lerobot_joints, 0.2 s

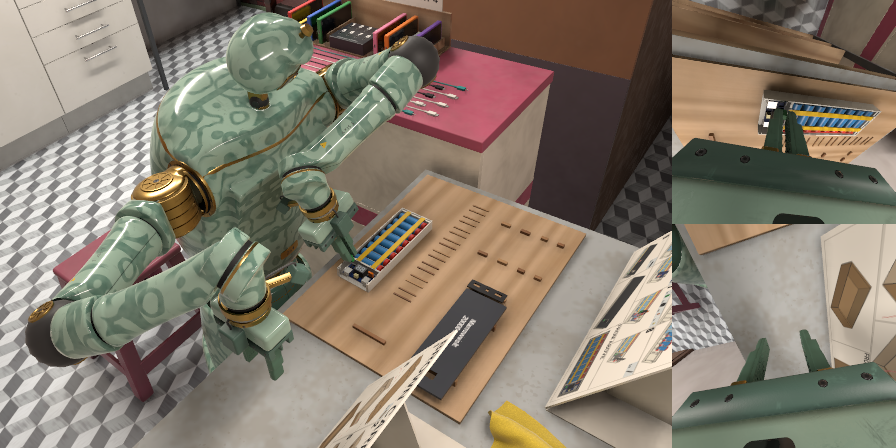R joints 116 70 -73 112 162 -146 -165, 470 -357 139, -1 1 -100, 100 -2 -1, 44. L joints 141 -8 -103 111 139 -98 139, 382 -42 59, 23 22 -95, -1 97 23, 6. Torso joints 152. Base. Camera 916 -653 851, -51 55 -66, 78 62 -8
{"right_j1.pos": 116.3, "right_j2.pos": 70.1, "right_j3.pos": -72.6, "right_j4.pos": 112.2, "right_j5.pos": 161.5, "right_j6.pos": -145.6, "right_j7.pos": -165.4, "right_grip.pos": 40, "left_j1.pos": 141.4, "left_j2.pos": -7.6, "left_j3.pos": -102.8, "left_j4.pos": 110.6, "left_j5.pos": 138.6, "left_j6.pos": -97.5, "left_j7.pos": 139.2, "left_grip.pos": 5, "t1.pos": 152.2, "forward.pos": 0.0, "left.pos": 0.0, "turn_left.pos": 0.0}

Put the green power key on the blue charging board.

{"right_j1.pos": 116.3, "right_j2.pos": 70.2, "right_j3.pos": -72.5, "right_j4.pos": 112.2, "right_j5.pos": 161.5, "right_j6.pos": -145.6, "right_j7.pos": -165.4, "right_grip.pos": 40, "left_j1.pos": 140.4, "left_j2.pos": -7.4, "left_j3.pos": -103.3, "left_j4.pos": 111.0, "left_j5.pos": 137.1, "left_j6.pos": -96.8, "left_j7.pos": 138.8, "left_grip.pos": 0, "t1.pos": 152.2, "forward.pos": 0.1, "left.pos": -0.1, "turn_left.pos": 0.0}
